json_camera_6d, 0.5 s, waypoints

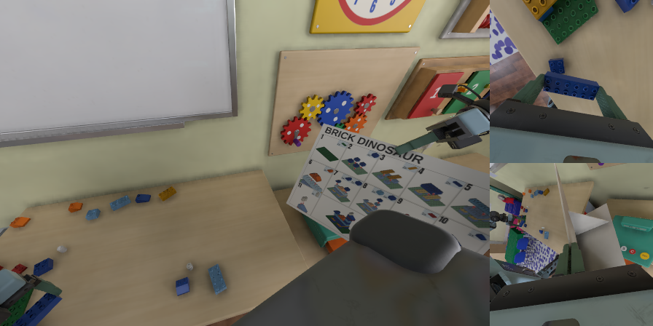R 400 -35 417, -72 46 52, 56 -6 83, 3. L -480 340 357, 1 76 65, 39 -60 70, 94. Base. Camera 564, 0 -76 -65
{"right": {"position": [0.400, -0.035, 0.417], "rotation": [-0.406, -0.888, 0.215, 0.559, -0.055, 0.828], "gripper": 0.003}, "left": {"position": [-0.480, 0.340, 0.357], "rotation": [-0.922, -0.244, 0.302, 0.388, -0.599, 0.701], "gripper": 0.094}, "base": [0.000, 0.000, 0.000]}

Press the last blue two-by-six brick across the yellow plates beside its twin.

{"right": {"position": [0.400, -0.035, 0.416], "rotation": [-0.404, -0.889, 0.217, 0.557, -0.051, 0.829], "gripper": 0.000}, "left": {"position": [-0.564, 0.337, 0.334], "rotation": [-0.728, -0.441, 0.526, 0.686, -0.471, 0.555], "gripper": 0.084}, "base": [0.000, 0.000, 0.000]}
